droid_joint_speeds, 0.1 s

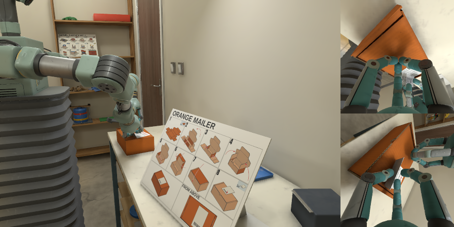R joints 85 28 -125 107 5 -10 117, 470 43 106, 20 78 -59, 72 29 63, 19, tips 0 -17 147, 15 9 146, -15 9 146. L joints 83 42 -103 100 -108 73 36, 482 161 99, -4 -26 -97, 100 0 -4, 3, tips 0 13 144, 9 -1 144, -7 -1 144. Torso joints 448. Base. Camera 355 -1090 451, 25 94 -23, 96 -27 -2

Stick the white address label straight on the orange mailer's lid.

[0.00, 0.00, 0.00, -0.01, 0.00, 0.01, 0.00, 0.87, 0.000, 0.000, 0.000, 0.000, 0.000, 0.000, 0.000, 0.000, 0.000, -0.06, 0.02, -0.01, 0.03, -0.05, -0.05, 0.04, 1.00, 0.000, -0.063, -0.036, -0.075, 0.044, -0.047, 0.088, 0.044, -0.057, 0.000, 0.000, 0.000, 0.00]
